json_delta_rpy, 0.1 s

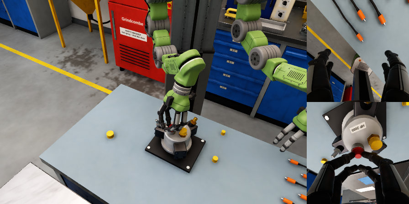R 548 -155 1043, 25 -24 -94, 76 64 4, 14, tips 18 -13 146, 18 17 147, -18 7 144, -18 -7 144. L 560 334 988, 0 0 -100, 34 -94 0, 126, tips 18 74 147, 18 -74 147, -18 -74 147, -18 74 147. Base. Camera 1096 -208 1684, -73 0 -69, -1 100 1

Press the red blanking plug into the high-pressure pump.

{"right": {"position": {"x": 0.1, "y": 0.2, "z": -1.3}, "rotation": {"roll": 0.1, "pitch": 0.2, "yaw": -3.6}, "grip": 0.00, "thumb": {"thumb_x": -0.1, "thumb_y": 1.4, "thumb_z": -0.1}, "index": {"index_x": 0.0, "index_y": -1.7, "index_z": -0.8}, "middle": {"middle_x": 0.0, "middle_y": -1.5, "middle_z": -0.1}, "ring": {"ring_x": 0.0, "ring_y": 1.5, "ring_z": -0.1}}}
